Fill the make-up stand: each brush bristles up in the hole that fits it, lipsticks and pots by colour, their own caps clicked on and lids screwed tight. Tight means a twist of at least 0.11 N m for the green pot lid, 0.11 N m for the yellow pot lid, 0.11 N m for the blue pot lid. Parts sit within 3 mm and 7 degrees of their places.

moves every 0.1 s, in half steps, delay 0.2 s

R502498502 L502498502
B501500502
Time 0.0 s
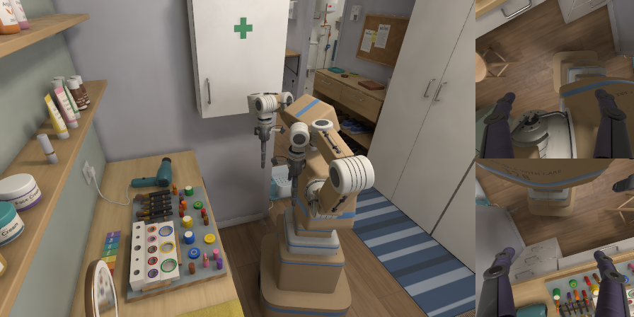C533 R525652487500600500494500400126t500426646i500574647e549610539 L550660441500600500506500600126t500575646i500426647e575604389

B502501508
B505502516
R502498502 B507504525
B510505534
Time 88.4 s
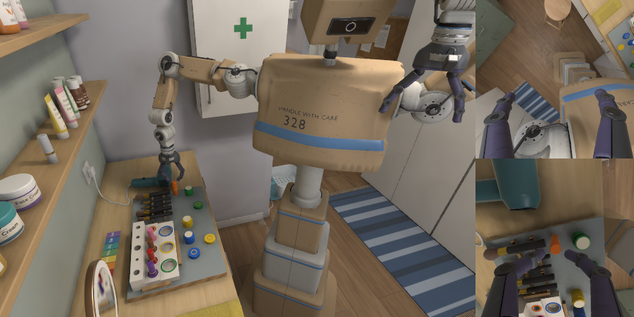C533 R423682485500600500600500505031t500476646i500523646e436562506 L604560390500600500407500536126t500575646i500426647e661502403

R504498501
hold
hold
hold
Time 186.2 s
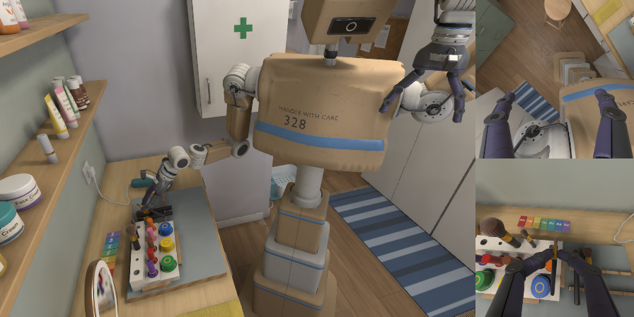C533 R410670427440575474465504594004t500490645i500510646e495637488 L604560390500600500407500536126t500575646i500426647e661501403

R528452400483510547500e544518399
R519464392488516549500e541510378
R509482393490520548500e529500370
R499504411493522546500
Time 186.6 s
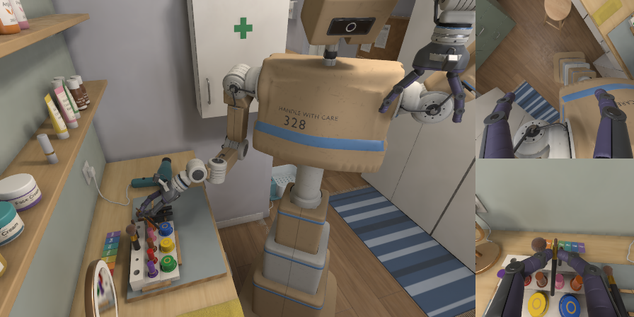C533 R417660407418547467465505594004t500490645i500510646e497639479 L604560390500600500407500536126t500575646i500426647e661502403

R491520433495522541500
R489530457495520531500
R492534477496516523500
R497524494498508512500
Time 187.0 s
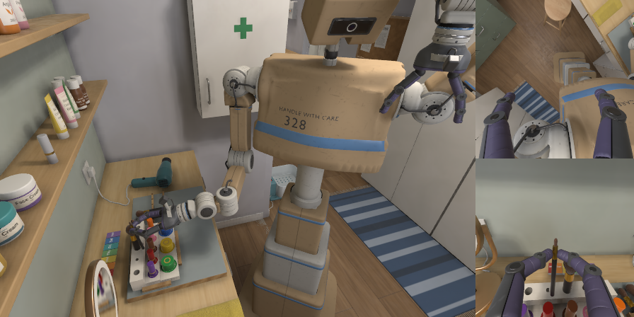C533 R417658390405521478477501597004t500490645i500510646e501637452 L605561389500600500407500536126t500575646i500426647e661502403

R500510502
hold
hold
hold
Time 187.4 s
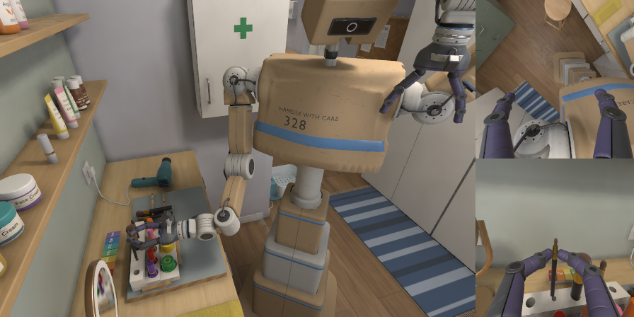C533 R415664385401505486486500599004t500490645i500510646e500631438 L605561390500600500407500536126t500575646i500426647e661502403

hold
R498500502
R496500503
hold
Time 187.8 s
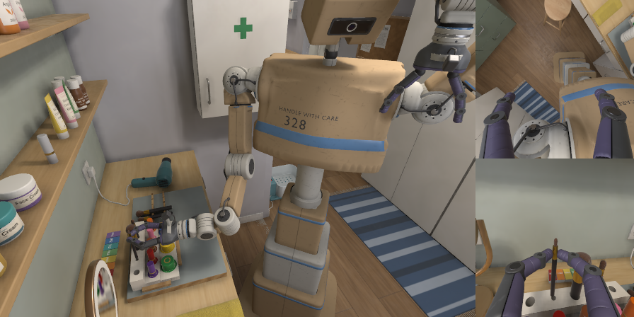C533 R415664385401506486486500599004t500490645i500510646e500631438 L605561390500600500407500536126t500575646i500426647e661502403

hold
hold
R499504506
R499514506
R497524507
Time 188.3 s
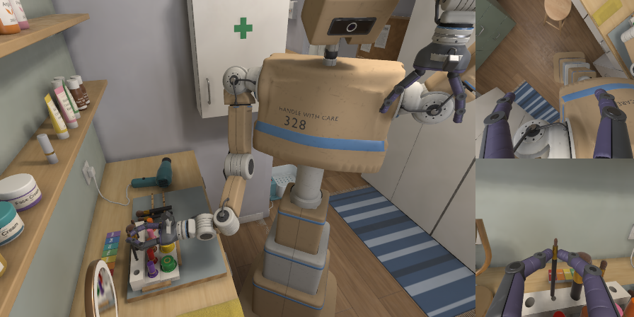C533 R415664385401506486486500599004t500490645i500510646e500631438 L605561390500600500407500536126t500575646i500426647e661502403

R497532505500502500500
R497536505e469458436
R502540500502498498500
R504540499
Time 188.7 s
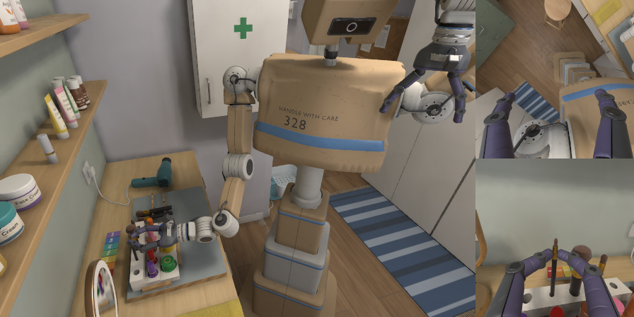C533 R414669386401505487487500599004t500490645i500510646e498629433 L605561390500600500407500536126t500575646i500426647e661502403

R504534501500500498500
R503518504498502500500
hold
hold
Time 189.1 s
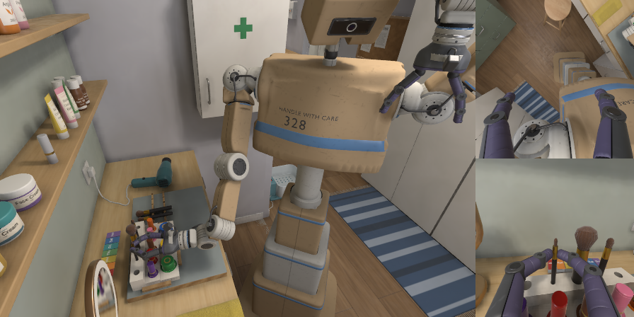C533 R415677386401506486486500599004t500490645i500510646e493623426 L605560390500600500407500536126t500575646i500426647e661502403

hold
Rt500505498i500494498
Rt500499500i500499500
Rt500498500i500502500
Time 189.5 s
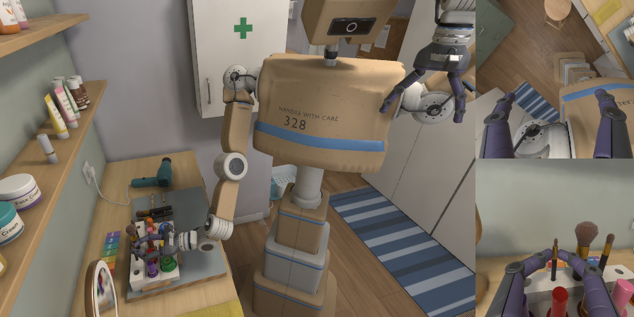C533 R415678386401506487487500599004t500490645i500510646e493623426 L605560390500600500407500536126t500575646i500426647e661502403

Rt500496500i500503500
hold
hold
Rt500499500i500502500
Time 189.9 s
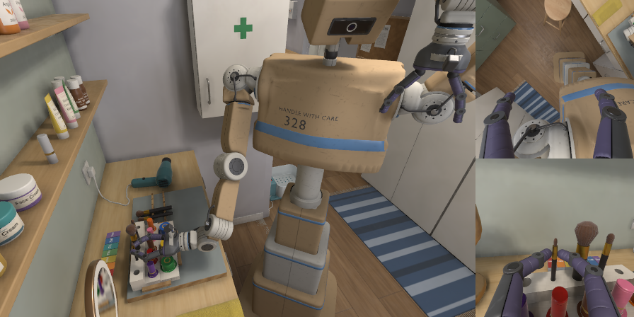C533 R415678386401506487487500599009t500487646i500513646e493623426 L605560390500600500407500536126t500575646i500426647e661502403

Rt500499500
hold
Rt500499500i500501500
R505496503500498498500
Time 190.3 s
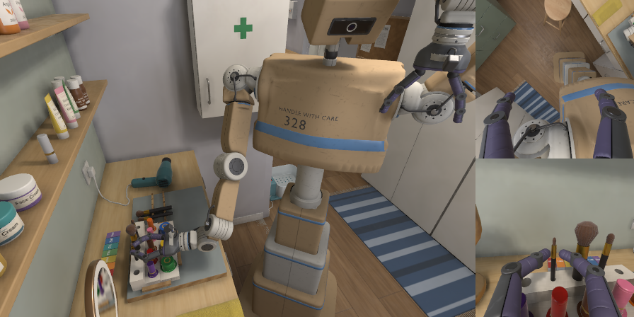C533 R415678386401506487487500599013t500485646i500515646e493623426 L605561390500600500407500536126t500575646i500426647e661502403

R515496506498498498500
R524500500492494491500e510498496
R520502501485490484500
R508496509486492486500e492482479
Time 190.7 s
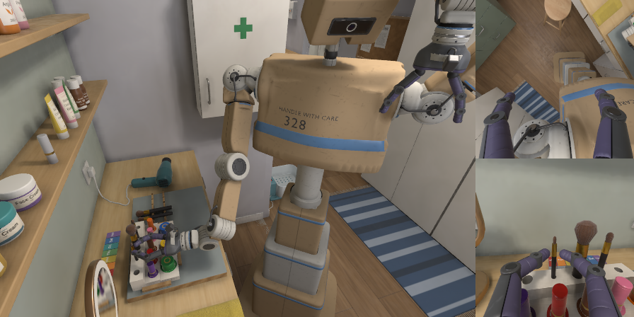C533 R417679386401507485485501599014t500484646i500515646e494624426 L605560390500600500407500536126t500575646i500426647e661502403

R497488517491500493500e503494491
R495488509496502499500e512510512
R499494504e512524526
Re508530535
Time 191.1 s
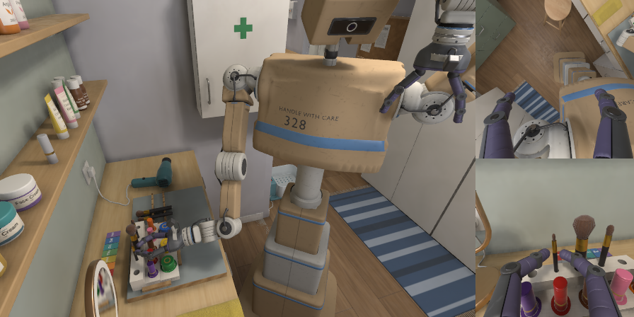C533 R418679386403514480482510598015t500484646i500515646e494621423 L605560390500600500407500536126t500575646i500426647e661502403

R502498502e502528538
Re502524536
Re505518530
Re510516525
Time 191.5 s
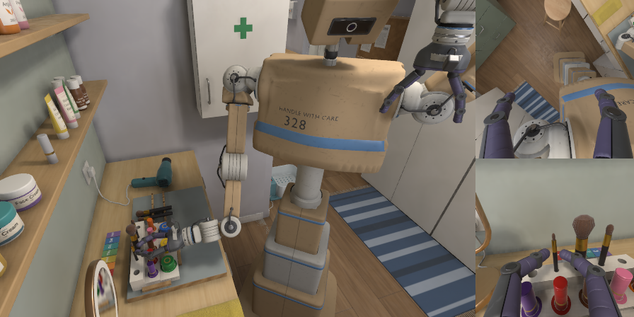C533 R418679386403514480482511598015t500484646i500515646e496626430 L605560390500600500407500536126t500575646i500426647e661502403

Re513512520
Re517510517
R497496509499500496500t500495500i500505500
R501496520497498482500
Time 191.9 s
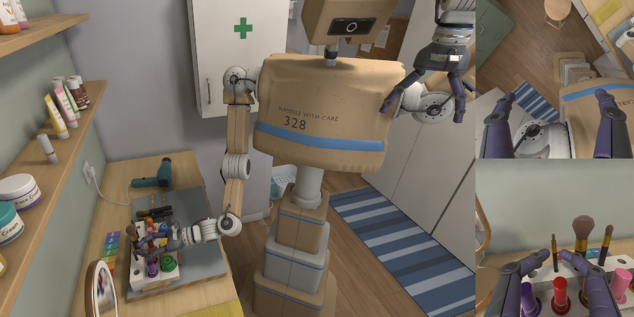C533 R418679386403514480482511598015t500484646i500515646e497630435 L605561390500600500407500536126t500575646i500426647e661502403

R511498529496496466500
R510492547500494453500e490534621
R499482565508494448500e474522612
R487478581515492441500e464512599
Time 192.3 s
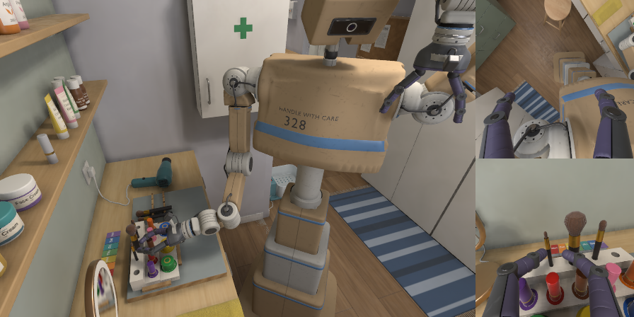C533 R420679391407529479483514597024t500479646i500520646e500636449 L605560390500600500407500536126t500575646i500426647e661502403

R475480591516490439500e464504577
R467482593515490441500e462498563
R462488589512490447500e477496544
R461496585508492452500e508500499
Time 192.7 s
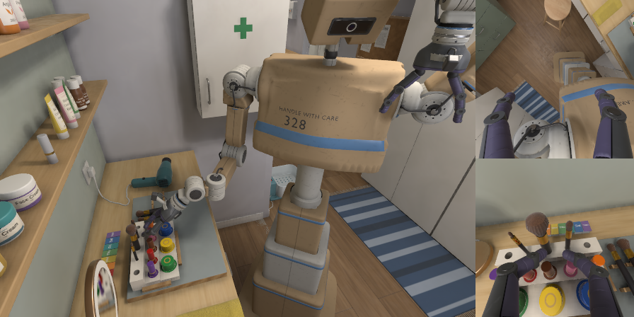C533 R417677408428566479482512598024t500479646i500520646e494639470 L605561390500600500407500536126t500575646i500426647e661502403

R461506585507492456500
R467516582504490463500
R471524580500490465500
R466532589499488460500
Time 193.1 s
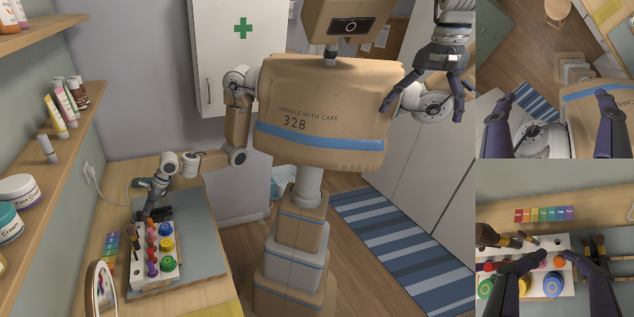C533 R409678425455587479479512597024t500479646i500520646e494639470 L604560390500600500407500536126t500575646i500426647e661502403

R458540600496484454500
R456540601494482450500
R460536590492480449500
R474522561493484457500
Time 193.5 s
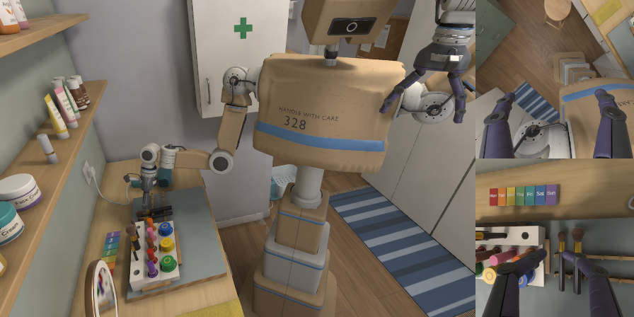C533 R403686443485595474474522594024t500479646i500520646e483635453 L605561390500600500407500536126t500575646i500426647e661502403

R491512530495488470500
R500506510497494484500
R504500501501498494500
hold
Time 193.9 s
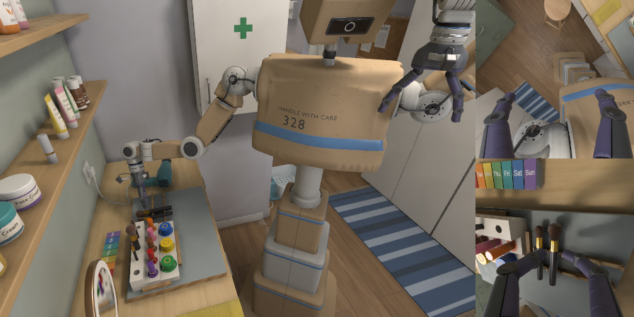C533 R399691453514594469471534589024t500479646i500520646e458625461 L604560390500600500407500536126t500575646i500426647e661502403

hold
hold
hold
hold
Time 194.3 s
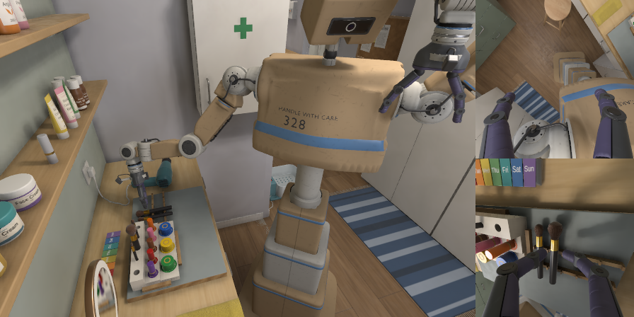C533 R399691453516594469471534590024t500479646i500520646e456624462 L604560390500600500407500536126t500575646i500426647e661502403

R504496499
hold
hold
R504496501
hold
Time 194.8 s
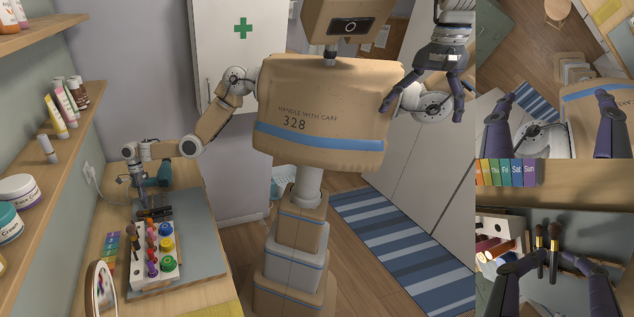C533 R399691453516594469471534590024t500479646i500520646e456624462 L604560390500600500407500536126t500575646i500426647e661502403

R504502499
R505516495
R509530490
R508534489
R507528491
R505512495
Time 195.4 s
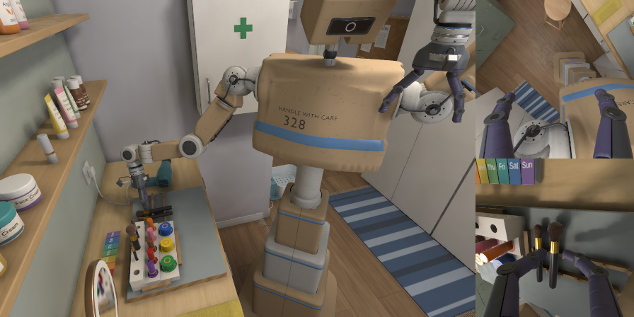C533 R400695452516594469471534590024t500479646i500520646e456624462 L604560390500600500407500536126t500575646i500426647e661502403

hold
hold
Rt500504500i500495500
hold
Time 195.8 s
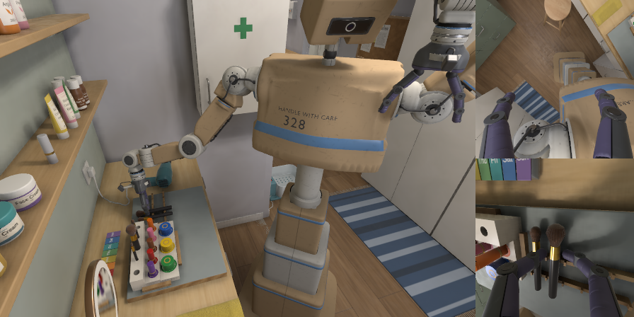C533 R400699450516594469471534590024t500479646i500520646e456624462 L604560390500600500407500536126t500575646i500426647e661502403

Rt500504500
Rt500504500i500495500
Rt500502500i500499500
Rt500504498i500493497
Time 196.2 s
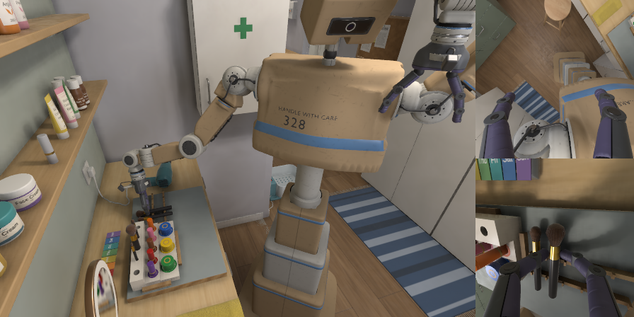C533 R401699450516594469471534590017t500483646i500516646e456624462 L604560390500600500407500536126t500575646i500426647e661502403

Rt500509496i500485493
Rt500513494i500480490
Ri500481492
hold
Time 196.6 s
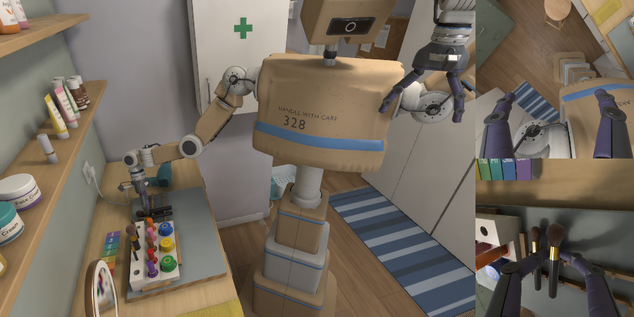C533 R401699450516594469471534590013t500485645i500514646e456624462 L604560390500600500407500536126t500575646i500426647e661502403

hold
R502474502
R502450500501500504500
R501440492503502518500
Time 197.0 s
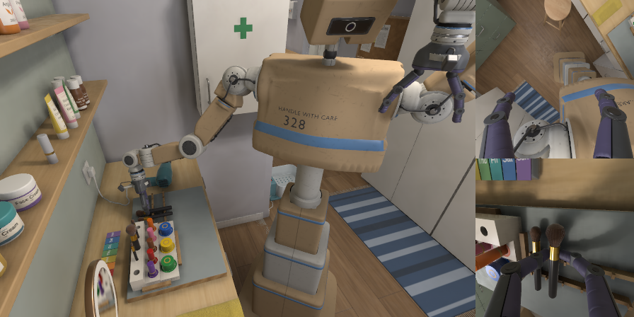C533 R401699450516594469471534590012t500485645i500513646e456624462 L604560390500600500407500536126t500575646i500426647e661502403

R503440481506504536500
R504434463509506553500
R501426447510506563500
R497426436511506565500
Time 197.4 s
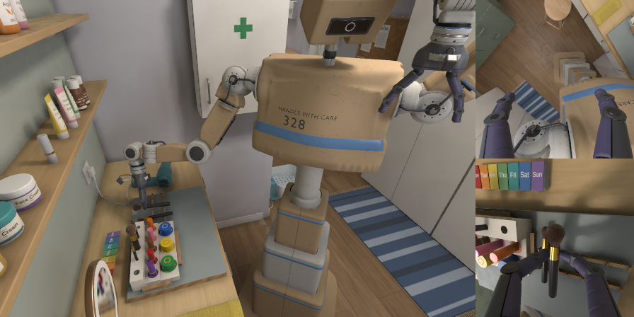C533 R400689449503596472469528591012t500485645i500513646e466629457 L604560390500600500407500536126t500575646i500426647e661502403

R495428430509506569500
R492432428504504570500
R492442426499500569500
R491454422493498570500e497500592
